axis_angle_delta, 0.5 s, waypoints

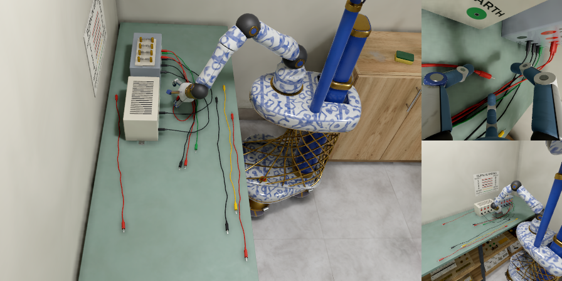R 565 87 37, 38 -62 -69, -37 -78 50, 76, tips 0 -44 146, 41 23 147, -40 23 147. Base. Camera 438 1527 1397, -2 -65 -76, -100 -6 7

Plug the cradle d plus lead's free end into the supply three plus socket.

position: 0.0 -0.4 -0.6; rotation: -0.15 0.06 0.99 2.1; gripper: 7.9; thumb: 0.0 -0.5 0.2; index: -0.1 0.0 0.0; middle: 0.1 0.0 0.0
base: 0.0 0.0 0.0
